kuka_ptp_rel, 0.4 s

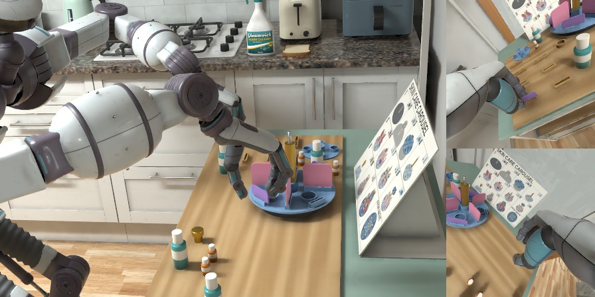R joints 134 61 -91 102 -99 64 -153, 802 -293 213, -1 0 -100, 95 30 -1, 38, tips 21 29 153, 34 87 155, 9 87 155. L joints 131 83 -107 131 49 -57 60, 628 359 51, 6 0 -100, -100 1 -6, 1, tips 22 -46 153, 34 -66 155, 9 -68 154. Torso joints 328. Base. Camera 963 -1377 821, -18 89 -42, 98 16 -8

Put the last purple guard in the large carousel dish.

R: PTP_REL {A1 0.01, A2 0.04, A3 0.01, A4 0.05, A5 0.00, A6 0.00, A7 0.01}
L: PTP_REL {A1 0.73, A2 0.23, A3 1.05, A4 0.26, A5 1.68, A6 -1.02, A7 -0.98}
L: GRIP(0.0)
L: SET_thumb({thumb_x 0.0, thumb_y -2.6, thumb_z -1.0})
L: SET_index({index_x -0.9, index_y 2.3, index_z -1.2})
L: SET_middle({middle_x -0.9, middle_y 2.8, middle_z -1.1})
